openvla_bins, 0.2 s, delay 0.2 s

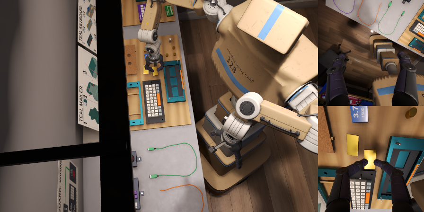R -20 -199 1839, 4 41 91, 99 -15 2, 13, tips 0 -16 144, 0 14 145. L 240 156 1198, 4 42 91, -56 -74 37, 126, tips 0 75 146, 0 -74 147. Base. Camera 1633, -3 -42 -91

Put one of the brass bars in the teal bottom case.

151 121 117 129 130 129 0 128 128 128 128 128 128 128 128 128 128 128 128 255 128 128 128 128 128 128 128 128 128
